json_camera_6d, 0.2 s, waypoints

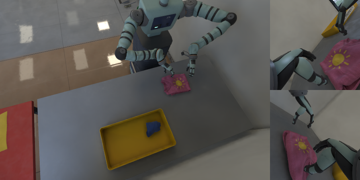R 285 -136 1053, 20 58 79, 69 49 -54, 54, tips 13 6 104, 18 73 105, 3 73 105. L 452 -144 1052, -4 69 72, -2 -72 69, 66, tips 13 -1 105, 17 -79 106, 3 -81 105. Base. Camera 998, 4 -39 -92
{"right": {"position": [0.285, -0.136, 1.053], "rotation": [0.700, -0.646, 0.305, 0.687, 0.491, -0.536], "gripper": 0.054, "thumb": [0.013, 0.006, 0.104], "index": [0.018, 0.073, 0.105], "middle": [0.003, 0.073, 0.105]}, "left": {"position": [0.452, -0.144, 1.052], "rotation": [-0.999, -0.014, -0.040, -0.018, -0.719, 0.695], "gripper": 0.066, "thumb": [0.013, -0.001, 0.105], "index": [0.017, -0.079, 0.106], "middle": [0.003, -0.081, 0.105]}, "base": [0.000, 0.000, 0.000]}

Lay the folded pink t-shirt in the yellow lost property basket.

{"right": {"position": [0.290, -0.137, 1.064], "rotation": [0.758, -0.584, 0.290, 0.618, 0.503, -0.604], "gripper": 0.059, "thumb": [0.013, 0.004, 0.104], "index": [0.018, 0.074, 0.105], "middle": [0.003, 0.075, 0.105]}, "left": {"position": [0.439, -0.151, 1.066], "rotation": [-0.998, -0.050, -0.033, 0.010, -0.687, 0.727], "gripper": 0.061, "thumb": [0.013, -0.004, 0.104], "index": [0.017, -0.078, 0.106], "middle": [0.003, -0.079, 0.105]}, "base": [0.000, 0.000, 0.000]}
